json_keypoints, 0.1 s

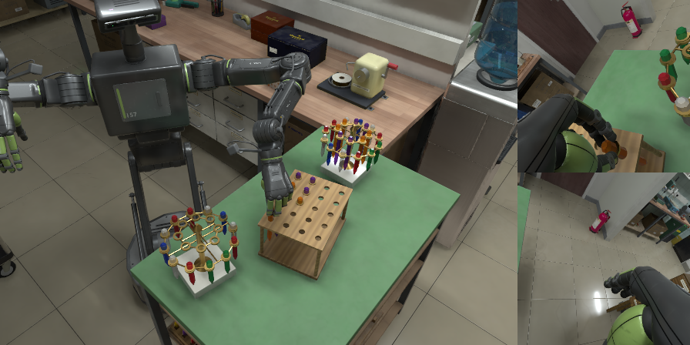R 398 -298 414, -1 0 -100, 100 0 -1, 96, tips 15 -12 123, 21 106 124, 4 106 125, -13 107 122, -28 104 102. L 553 312 200, 0 0 -100, -100 -1 0, 10, tips 15 -33 125, 25 -57 126, 7 -59 126, -10 -41 62, -21 -40 56. Base. Camera 1297 84 1067, -71 18 -68, 25 97 0
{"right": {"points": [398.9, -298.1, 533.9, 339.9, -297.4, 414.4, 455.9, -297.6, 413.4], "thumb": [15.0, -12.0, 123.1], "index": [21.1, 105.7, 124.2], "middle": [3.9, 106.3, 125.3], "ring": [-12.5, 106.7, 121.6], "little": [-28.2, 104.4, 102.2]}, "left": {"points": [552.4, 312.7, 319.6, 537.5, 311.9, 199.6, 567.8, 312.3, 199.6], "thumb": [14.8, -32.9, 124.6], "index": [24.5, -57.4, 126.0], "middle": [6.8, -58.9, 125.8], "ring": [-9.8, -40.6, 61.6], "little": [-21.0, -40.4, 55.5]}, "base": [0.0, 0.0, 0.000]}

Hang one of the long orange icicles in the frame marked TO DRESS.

{"right": {"points": [398.1, -298.2, 534.1, 339.2, -297.6, 414.6, 455.2, -297.8, 413.7]}, "left": {"points": [552.5, 313.1, 375.5, 542.8, 312.4, 255.5, 562.8, 312.6, 255.5], "thumb": [15.8, -40.9, 122.6], "index": [23.7, -53.8, 124.9], "middle": [6.6, -55.8, 124.6], "ring": [-9.8, -41.6, 59.6], "little": [-21.0, -39.7, 54.6]}, "base": [0.1, 0.0, 0.000]}
